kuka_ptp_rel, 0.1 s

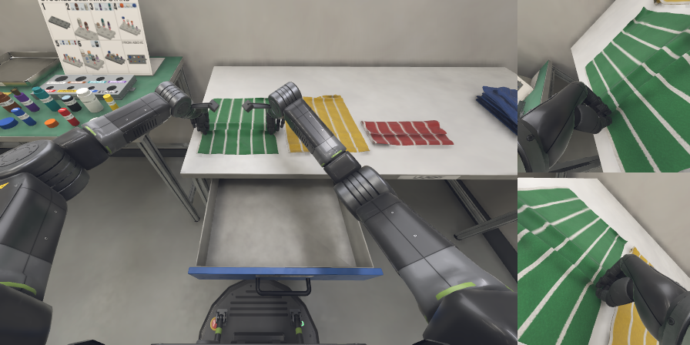R joints 66 4 -43 60 20 -73 30, 687 -46 816, 2 0 -100, 100 9 2, 0, tips 15 35 125, 21 48 125, 4 46 125, -13 47 122, -28 49 109. L joints 82 33 -80 68 57 -55 37, 687 205 816, 2 0 -100, -100 9 -2, 0, tips 15 -35 125, 21 -48 125, 4 -49 126, -13 -47 122, -27 -49 109. Torso joints 219. Base. Head 0 47. Camera 127 1 1296, 59 0 -80, 0 -100 0

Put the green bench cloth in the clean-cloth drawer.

R: PTP_REL {A1 0.19, A2 0.28, A3 0.16, A4 1.20, A5 0.20, A6 -1.20, A7 0.11}
L: PTP_REL {A1 1.09, A2 0.57, A3 -0.90, A4 1.03, A5 0.71, A6 -0.41, A7 0.58}
SET_torso({t1 1.3})
